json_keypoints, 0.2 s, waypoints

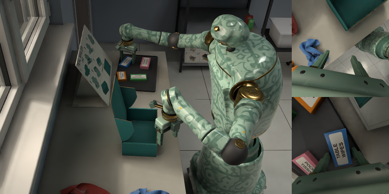R 558 -554 739, -2 -1 -100, 86 -50 -1, 69. L 455 298 919, 0 -1 -100, -85 -53 0, 69. Base. Camera 688 1274 1941, -11 -77 -63, -99 11 4
{"right": {"points": [559.4, -553.7, 859.4, 518.9, -532.0, 739.9, 596.1, -576.8, 738.9]}, "left": {"points": [454.9, 298.2, 1039.0, 417.7, 274.3, 918.9, 493.1, 320.9, 919.0]}, "base": [0.0, 0.0, 0.000]}

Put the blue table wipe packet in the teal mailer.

{"right": {"points": [559.4, -553.6, 859.4, 520.4, -532.8, 739.9, 594.7, -575.9, 739.0]}, "left": {"points": [455.8, 298.2, 1038.2, 418.6, 274.2, 918.2, 494.0, 320.8, 918.3]}, "base": [0.3, -0.1, 0.000]}
